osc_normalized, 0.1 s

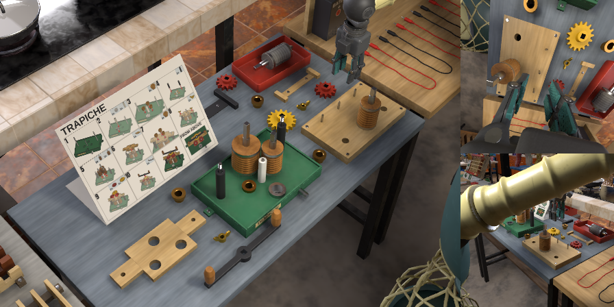R 621 -190 174, 1 0 -100, 99 -16 1, 42. Base. Camera 43 1128 1407, 40 -52 -75, -80 -61 0

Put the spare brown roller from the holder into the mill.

[-0.134, -0.003, 0.020, 0.000, 0.000, 0.000, 0.25, 0.000, 0.000, 0.000]
